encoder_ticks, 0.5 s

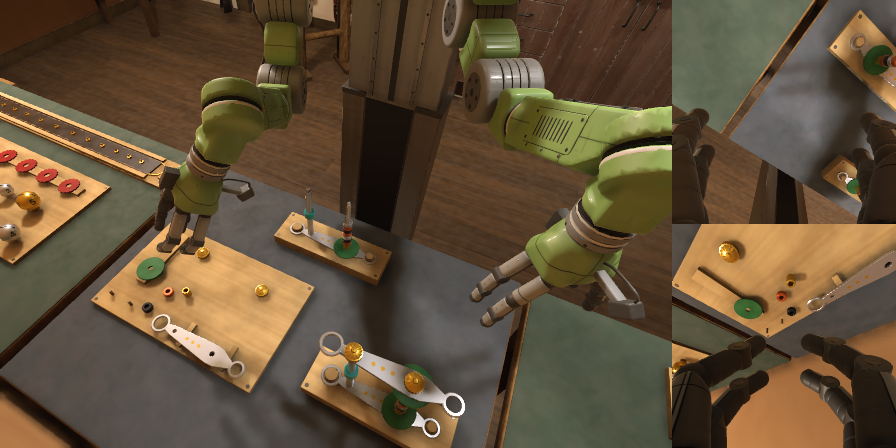R joints -21 3 18 101 104 127 95, 545 -158 1037, 43 -38 -82, 66 75 0, 30, tips 18 -23 147, 18 23 147, -18 23 147, -18 -23 147. L joints 30 -21 84 55 108 162 -156, 422 395 1081, 0 0 -100, 59 -81 0, 126, tips 18 74 147, 18 -74 147, -18 -74 147, -18 74 147. Torso joints 840. Base. Camera 768 258 1540, -57 -28 -77, -45 89 1
1813,2077,2256,3196,3229,3495,3128,30,18,-23,147,18,23,147,-18,23,147,-18,-23,147,2390,1807,3001,2674,3275,3889,272,126,18,74,147,18,-74,147,-18,-74,147,-18,74,147,840,0,0,2048

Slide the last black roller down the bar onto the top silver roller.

1889,2275,2096,2925,3332,3269,3463,30,18,-23,147,18,23,147,-18,23,147,-18,-23,147,2390,1806,3002,2674,3275,3889,272,126,18,74,147,18,-74,147,-18,-74,147,-18,74,147,840,0,0,2048
